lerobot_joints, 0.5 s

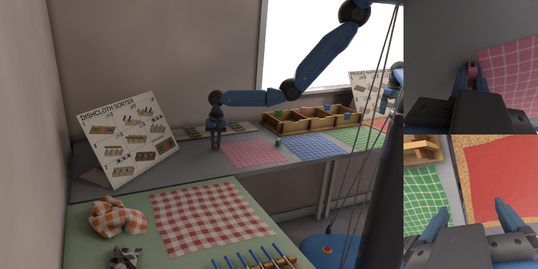R joints -8 7 106 0 -112 -22, 465 -164 112, 0 0 -100, 50 -86 0, 93. L joints 89 27 60 0 -87 -86, 89 731 25, 0 0 -100, 5 -100 0, 17. Torso joints 741. Base. Camera -1259 619 629, 92 12 -38, 13 -99 0
{"right_j1.pos": -7.7, "right_j2.pos": 6.7, "right_j3.pos": 105.6, "right_j4.pos": 0.1, "right_j5.pos": -112.0, "right_j6.pos": -22.5, "right_grip.pos": 98, "left_j1.pos": 89.0, "left_j2.pos": 27.4, "left_j3.pos": 59.9, "left_j4.pos": -0.1, "left_j5.pos": -87.4, "left_j6.pos": -86.1, "left_grip.pos": 18, "t1.pos": 741.0, "forward.pos": 0.0, "left.pos": 0.0, "turn_left.pos": 0.0}

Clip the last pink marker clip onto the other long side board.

{"right_j1.pos": -7.6, "right_j2.pos": 6.7, "right_j3.pos": 105.6, "right_j4.pos": 0.1, "right_j5.pos": -112.0, "right_j6.pos": -22.5, "right_grip.pos": 98, "left_j1.pos": 89.0, "left_j2.pos": 26.9, "left_j3.pos": 62.5, "left_j4.pos": -0.1, "left_j5.pos": -89.5, "left_j6.pos": -86.1, "left_grip.pos": 0, "t1.pos": 741.0, "forward.pos": 0.0, "left.pos": 0.1, "turn_left.pos": 0.0}
